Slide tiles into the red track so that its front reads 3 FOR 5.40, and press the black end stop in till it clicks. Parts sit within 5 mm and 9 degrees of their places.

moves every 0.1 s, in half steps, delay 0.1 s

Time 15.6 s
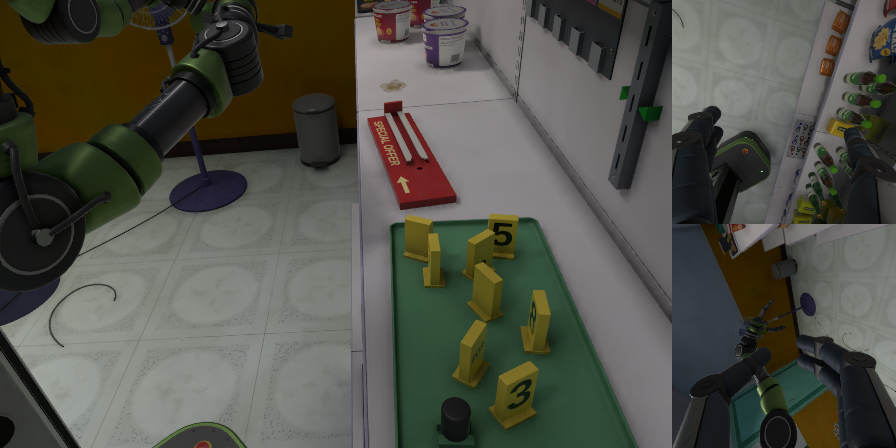C534 R455558476480543588487588454027t500477645i512521647m488521647e424559342 L420599586509599512599490512126t500575645i512426647m488426647e374544493

R513506499500506503500
R521514502500514506500
R537522503499526510500
R551530503497534514500
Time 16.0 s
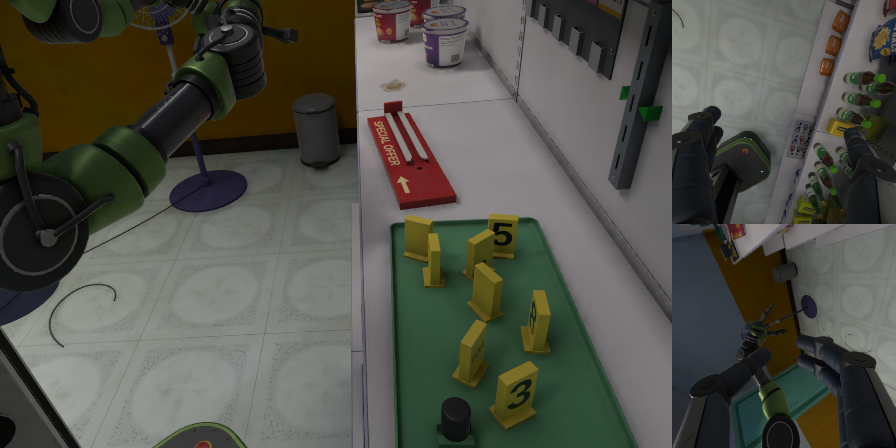C534 R459560476485543589481587455027t500477645i512521647m488521647e424559342 L420599585509599512599490512126t500575645i512426647m488426647e374544493

R561534499497538517500
R565534495497540517500
R565532489494542517500
R564532485491542517500
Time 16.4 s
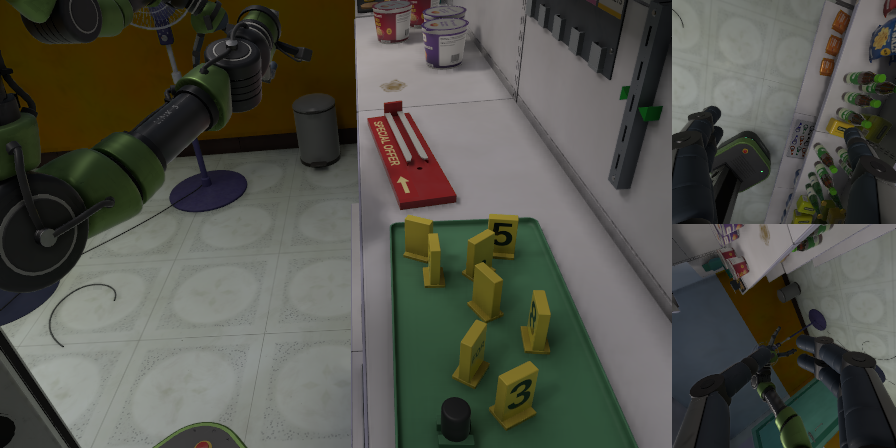C534 R470566476501544590463584459027t500477645i512521647m488521647e424559341 L420599585509599512599490512126t500575645i512426647m488426647e374544493

R561530479490542518500
R561530474487540518500
R563530467486542520500
R564530460484542521500
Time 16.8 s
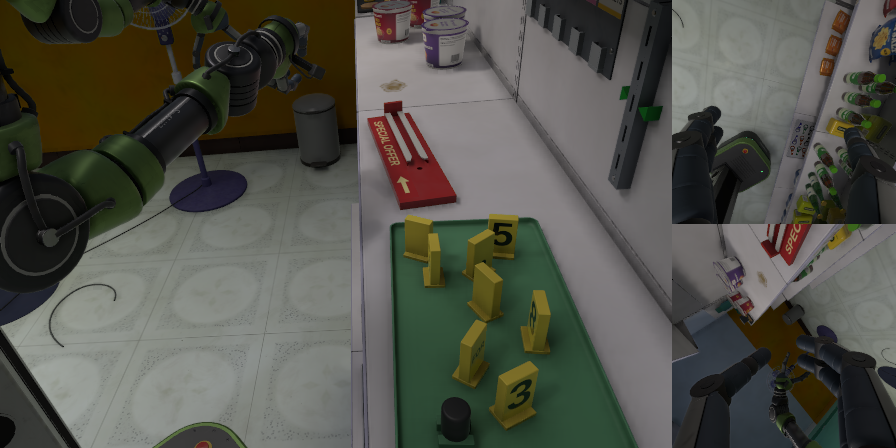C534 R481572473517551585445576465027t500477645i512521647m488521647e424559341 L420599585509599512599490512126t500575645i512426647m488426647e374544493

R563530452483542522500
R561528445481540521500
R561524440481540521500
R559522434480540522500
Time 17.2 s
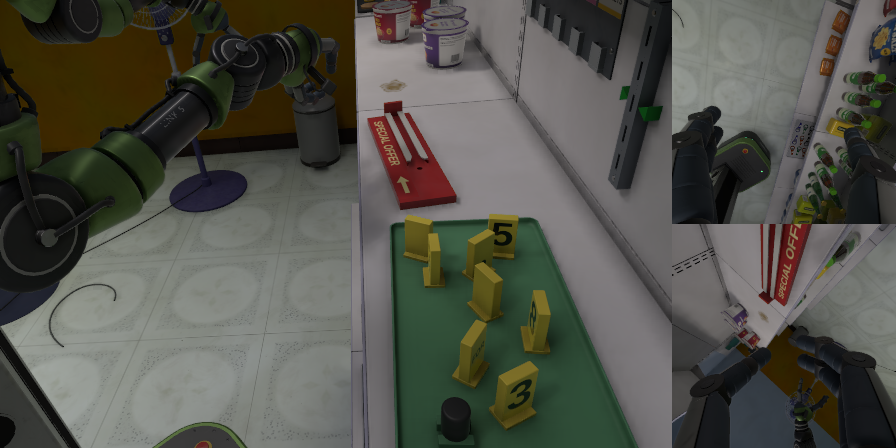C534 R492577464528562573429565473027t500477645i512521647m488521647e424559342 L420599585509599512599490512126t500575645i512426647m488426647e374544493

R559520428481540524500
R556518426480540525500
R554516418480538525500
R553512414480538525500
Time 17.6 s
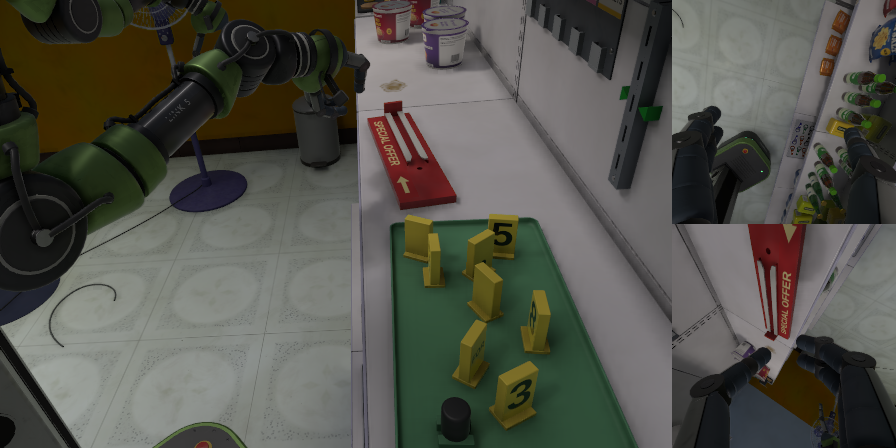C534 R502581452534574559416551484027t500477645i512521647m488521647e423559343 L420599585509599512599490512126t500575645i512426647m488426647e374544493

R552512410480538525500
R552510407480538525500
R549510404479538527500
R549508401479538527500
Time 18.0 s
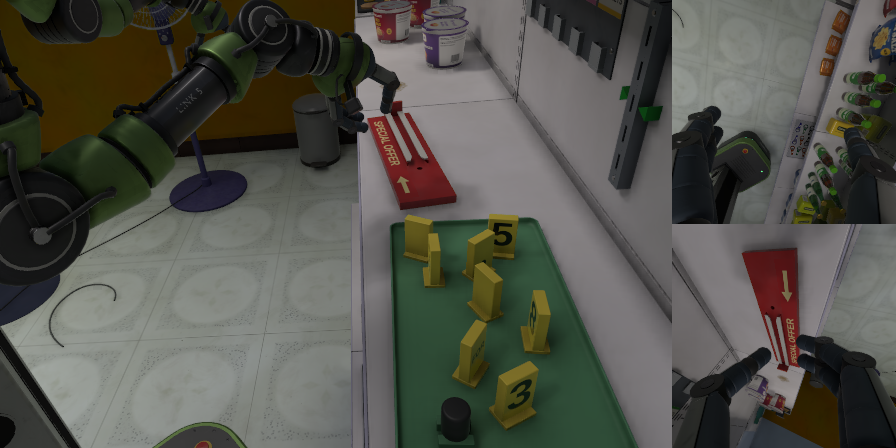C534 R511583437533585542407537498027t500477645i512521647m488521647e423559346 L420599585509599512599490512126t500575645i512426647m488426647e374544493

R548506400479538527500
R546506399479536527500
R548506397479536527500
R546506396479536530500
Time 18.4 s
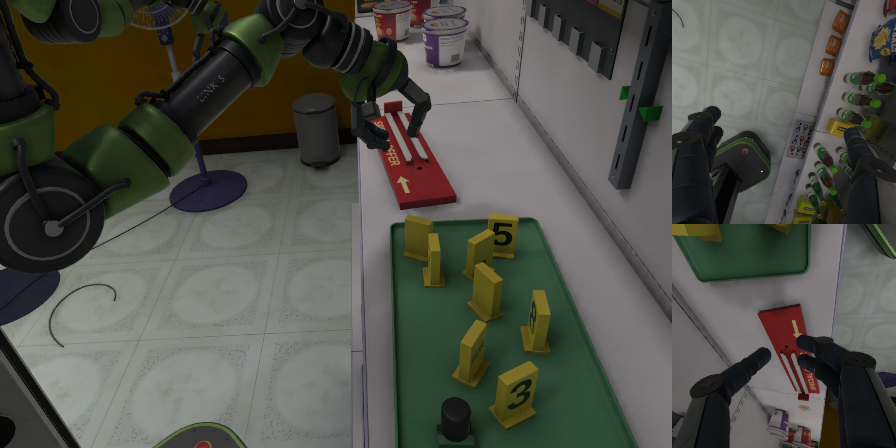C534 R519585420526593525404522515027t500477645i512521647m488521647e426560352 L420599585509599512599490512126t500575645i512426647m488426647e374544493

R546506393479536530500
R545504391479536530500
R543504390479536530500
R543502390480536528500
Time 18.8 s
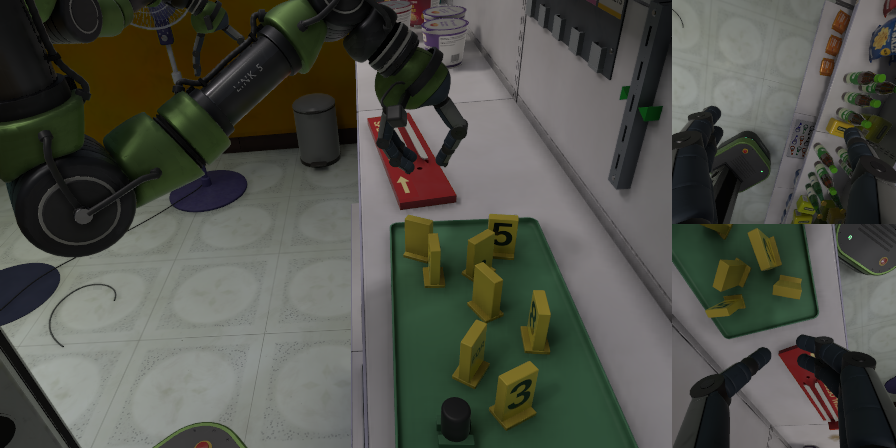C534 R526586402512599510406509533027t500477645i512521647m488521647e433561359 L420599585509599512599490512126t500575645i512426647m488426647e374544493

R542500389480536528500
R541498387480536528500
R538498387481536530500
R536498386481536530500
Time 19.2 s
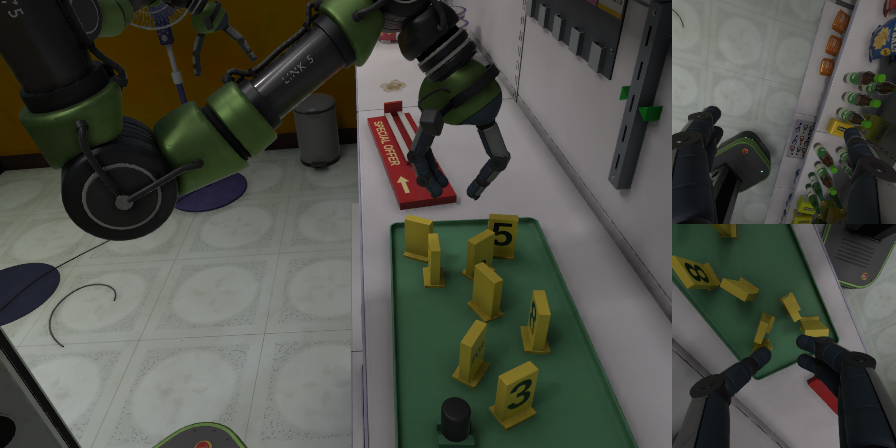C534 R533586383496600498414498552027t500477645i512521647m488521647e444560363 L420599585509599512599490512126t500575645i512426647m488426647e374544493

R535498384481536530500
R532496384481536530500
R529498387481534530500
R526498387483534531500
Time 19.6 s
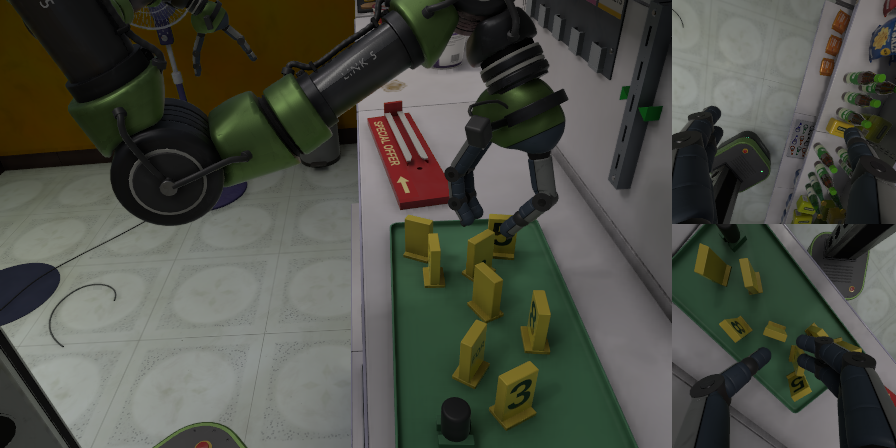C534 R539586362475596490430490571027t500477645i512521647m488521647e458557364 L420599585509599512599490512126t500575645i512426647m488426647e374544493

R519502388483534531500
R514506391483536531500
R507512398484534532500
R498518404486534534500
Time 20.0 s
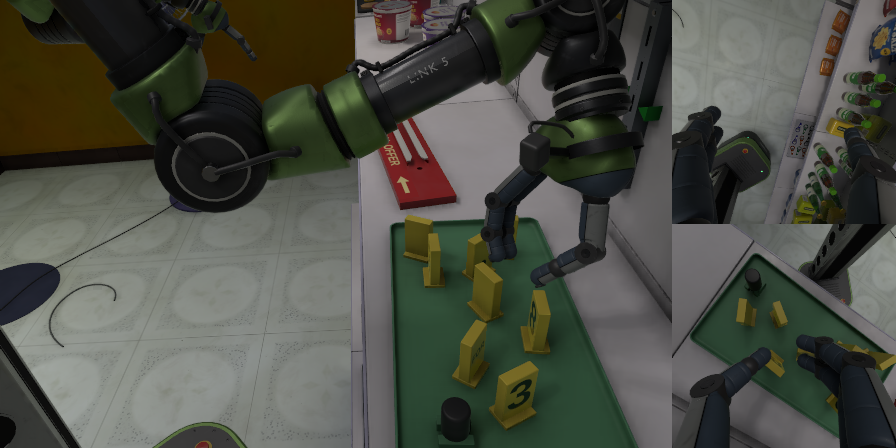C534 R541587346458590488446486583027t500477645i512521647m488521647e471553361 L420599585509599512599490512126t500575645i512426647m488426647e374544493

R488526414487532535500
R479534422488532534500
R475534438490528530500
R475530455494522523500
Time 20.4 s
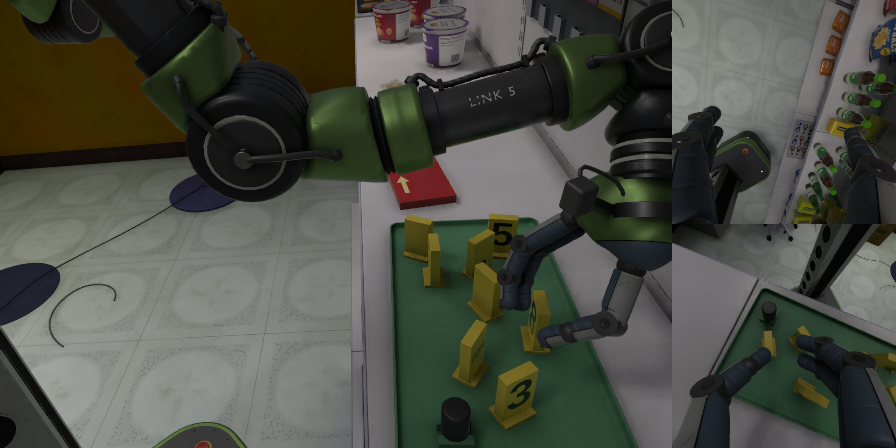C534 R538592333439579492466483592027t500477645i512521647m488521647e480548356 L420599585509599512599490512126t500575645i512426647m488426647e374544493

R480520474497512514500
R489510489499506507500
hold
hold
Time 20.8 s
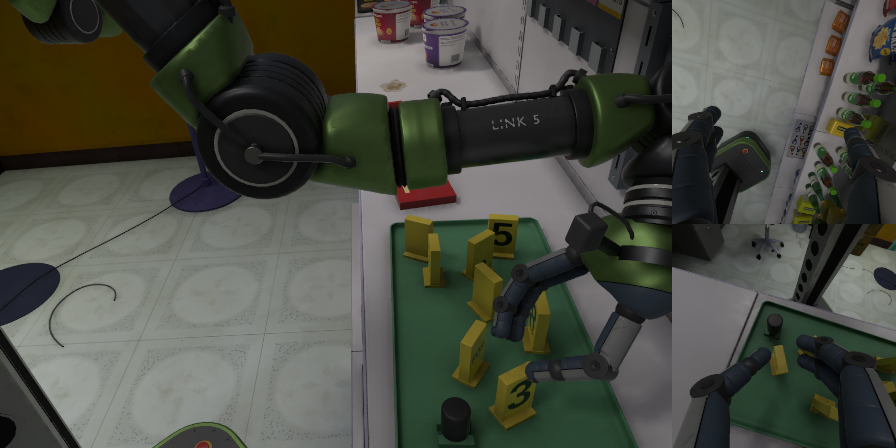C534 R536594329433574495473482595027t500477645i512521647m488521647e482547355 L420599585509599512599490512126t500575645i512426647m488426647e374544493

hold
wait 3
R496500499
hold
hold
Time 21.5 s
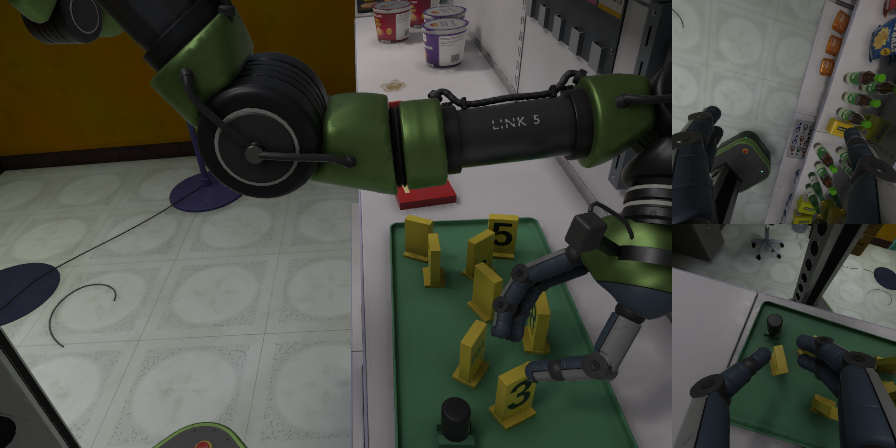C534 R536594330433574495473482595027t500477645i512521647m488521647e482547355 L420599585509599512599490512126t500575645i512426647m488426647e374544493

hold
R499514499
R500532497
R500550497499502499500
R499558499t500504500i500495500m500495500
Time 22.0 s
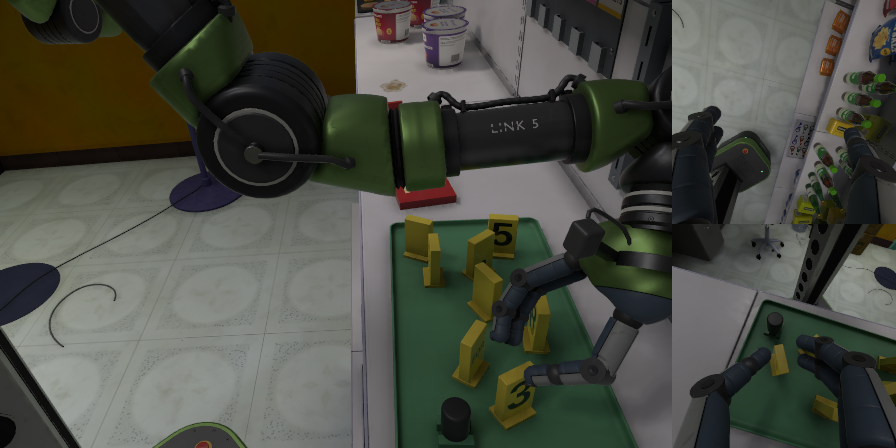C534 R536598329433574495473482595027t500477645i512521647m488521647e482546355 L420599585509599512599490512126t500575645i512426647m488426647e374544493

R499552499t500505500
R497542500t500505500i500494500m500494500
R497524500t500505500i500494500m500494500
R497512500t500505500i500494500m500494500
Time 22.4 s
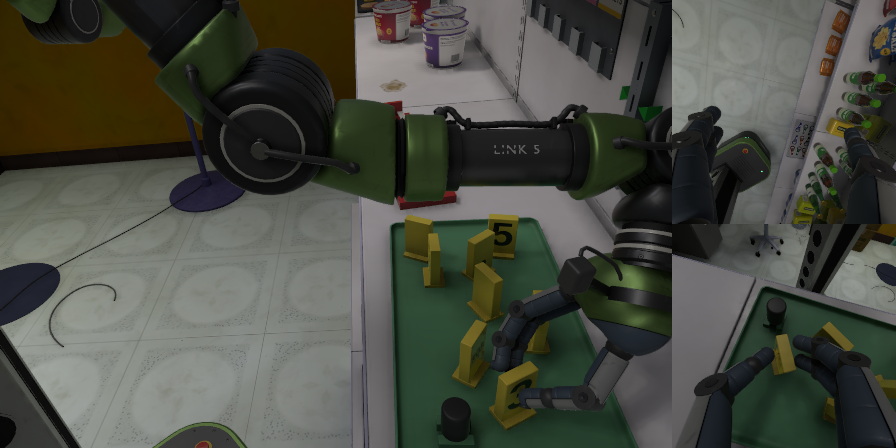C534 R536606329433574495473483595017t500482645i512516647m488516647e483546355 L420599585509599512599490512126t500575645i512426647m488426647e374544493

Rt500505500i500494500m500494500
Rt500505500i500494500m500494500
Rt500506498i500495498m500495498
Rt500517491i500486493m500486493
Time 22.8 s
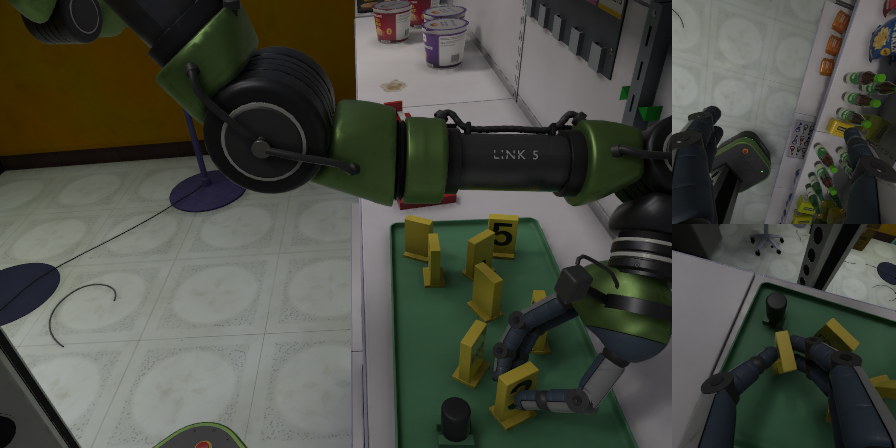C534 R536607329434575495473483595009t500486646i512512648m488512648e484546355 L420599585509599512599490512126t500575645i512426647m488426647e374544493

Rt500528483i500478488m500478488
Rt500530481i500476487m500476487
hold
Rt500528483i500476487
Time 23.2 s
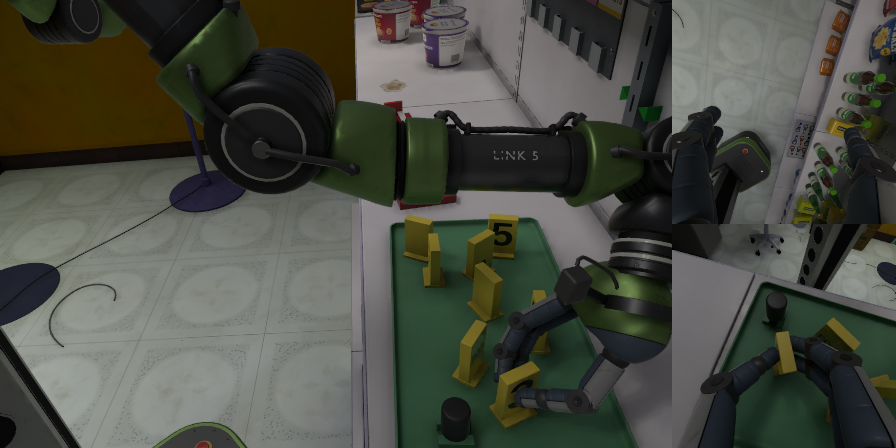C534 R536607329434575495473483595006t500488644i512511646m488511646e483546355 L420599585509599512599490512126t500575645i512426647m488426647e374544493

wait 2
R499482499500502500500
R499468499501506499500
R497456497501516493500
R497452497503526486500
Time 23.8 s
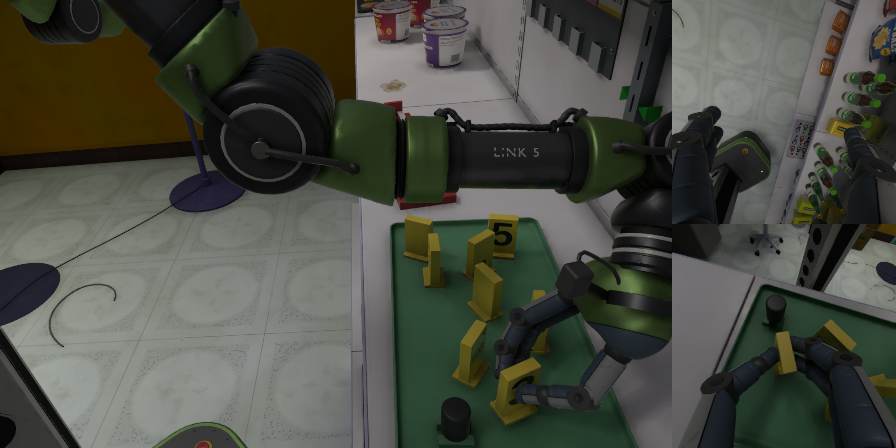C534 R536603329435576497476483596006t500488644i512511646m488511646e483546354 L420599585509599512599490512126t500575645i512426647m488426647e374544493

R494452497503528475500
R496454499502526467500
R493458504502520462500
R493460510502516459500
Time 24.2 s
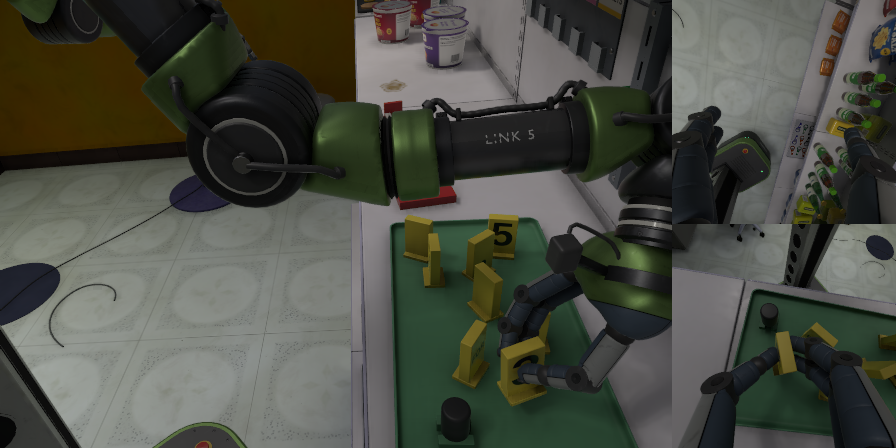C534 R536597329446584506487484598006t500488644i512511646m488511646e477549353 L420599585509599512599490512126t500575645i512426647m488426647e374544493

R490462518502514456500
R491464528503514455500
R491470542507514456500
R491476556512516458500
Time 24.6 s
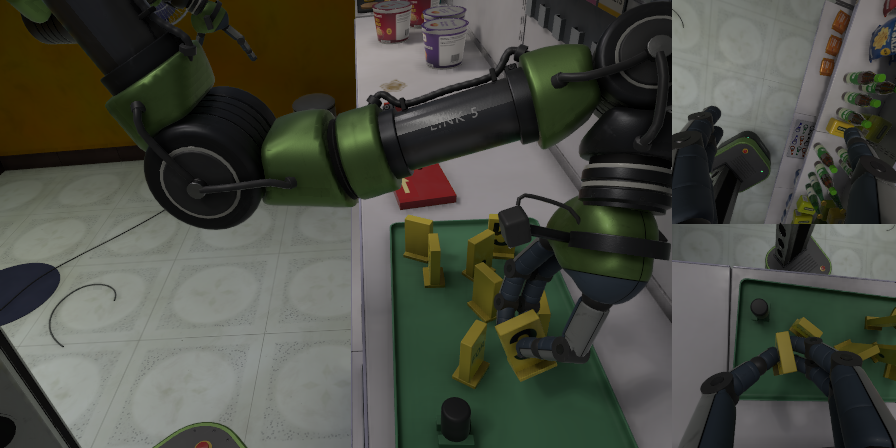C534 R536591333470595511492486599006t500488644i512511646m488511646e466555354 L420599585509599512599490512126t500575645i512426647m488426647e374544493

R491484568516518459500
R489488575519520462500
R489492578523522466500
R489492581526524469500
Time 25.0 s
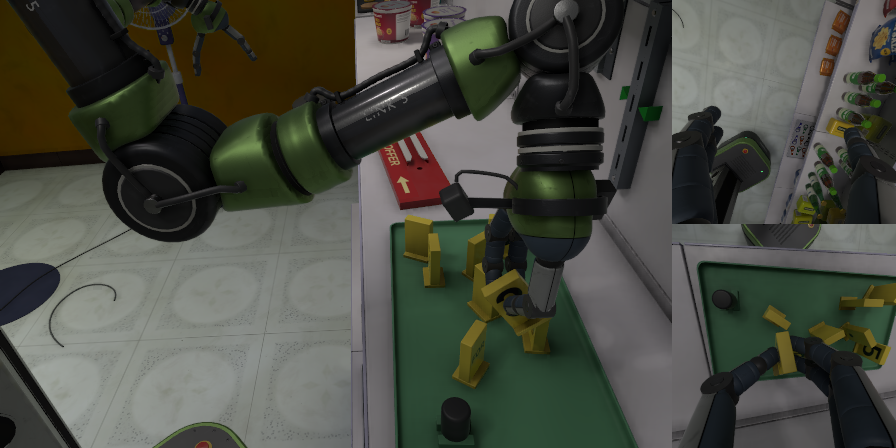C534 R535588347498597523499477597006t500488644i512511646m488511646e454558357 L420599585509599512599490512126t500575645i512426647m488426647e374544493

R489492581529524469500
R491492582530524471500
R491494582531526475500
R491494582534526478500
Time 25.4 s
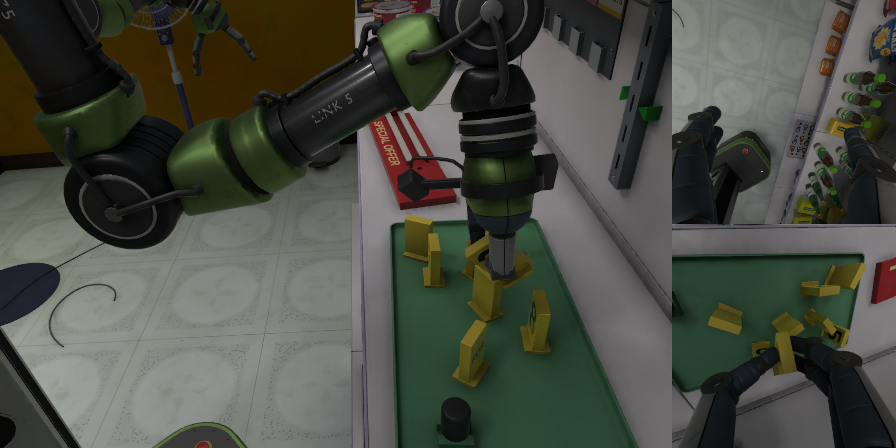C534 R534587359516592536506463593006t500488644i512511646m488511646e444560358 L420599585509599512599490512126t500575645i512426647m488426647e374544493

R491496582536528482500
R491496582537528486500
R492498583538528493500
R492498583538528499500
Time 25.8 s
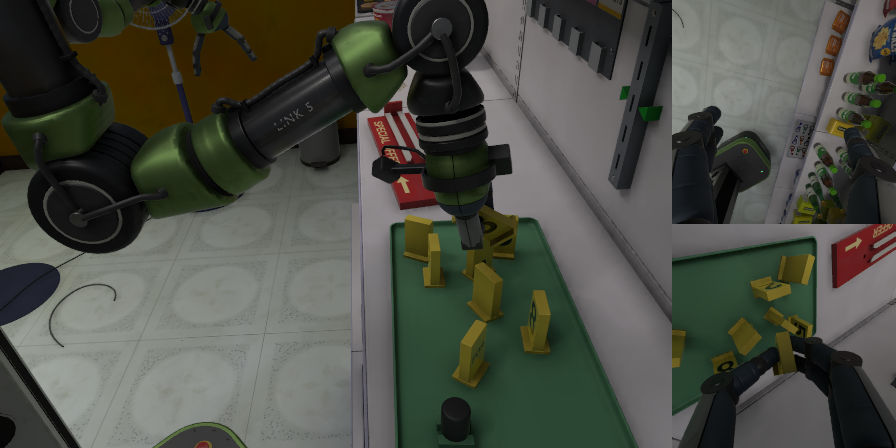C534 R533586374532581549516444581006t500488644i512511646m488511646e436561358 L420599585509599512599490512126t500575645i512426647m488426647e374544493

R492500583538528505500
R492500583538528507500
R494502582537528512500
R494502582537528514500
